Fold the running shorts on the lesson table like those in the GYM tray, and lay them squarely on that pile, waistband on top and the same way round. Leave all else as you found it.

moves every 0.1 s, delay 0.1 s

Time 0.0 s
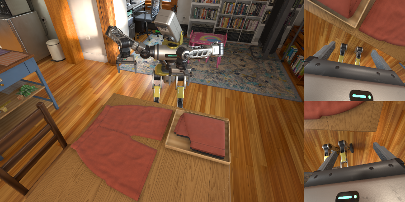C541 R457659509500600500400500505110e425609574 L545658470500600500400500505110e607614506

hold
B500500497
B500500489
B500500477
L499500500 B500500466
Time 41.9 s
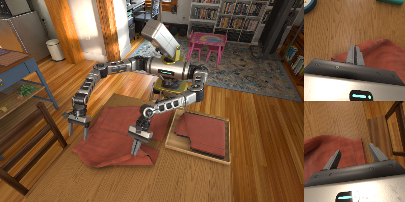C541 R399690386484586451405500532075e417641486 L480681357471577443411500545004e560637422

R495523483500500500487
R496521486
R497520489500500501488
R498518491
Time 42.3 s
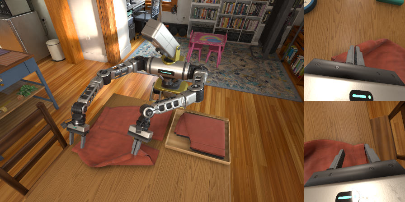C541 R397700379484586451405500532050e423647477 L480680357471577443411500545004e560637422

R498516494
R498515497
R499513498
R500511499
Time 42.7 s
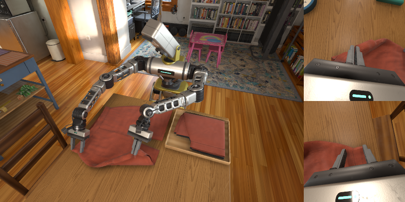C541 R397707377484586451405500532050e428652472 L480680357471577443411500545004e560637422

R500507499
R500505499
hold
R500504500
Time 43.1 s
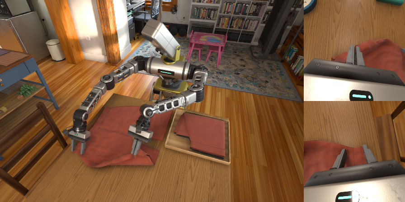C541 R397709377483586451405500532050e429654471 L480680357471577443411500545004e560637422

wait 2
R501504500500500499493
R503504499500500499490
R504504499500499499490
R505504499501499500490
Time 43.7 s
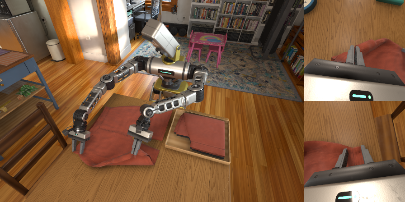C541 R397709376483585451405500532040e429654471 L480680357471577443411500545004e560637422

R505504499
R506504498500500499490
R505504499500500499500
R505504499501500499493
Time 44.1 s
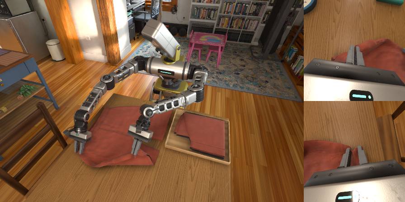C541 R399709376483585451405500531021e429654471 L480680357471577443411500545004e560637422

R505504499
R505504499500500499494
R505504499
R504504499e501497499
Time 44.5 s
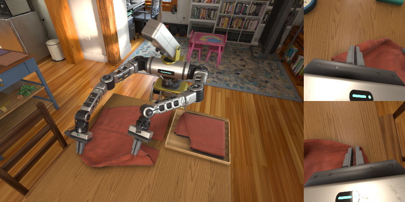C541 R400709375484585451405500531009e429654471 L480680357471577443411500545004e560637422

R505504499
R506504499
R504504499
hold
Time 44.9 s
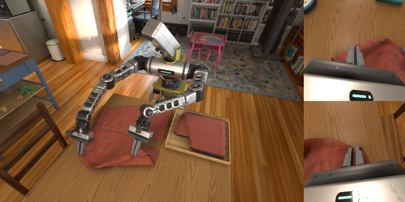C541 R402709375484585450405500532009e429653471 L480680357471577443411500545004e560637422

hold
hold
hold
R502500502500500500500 L501497500499500500500
R502495504498500501500 L502494501498499501500
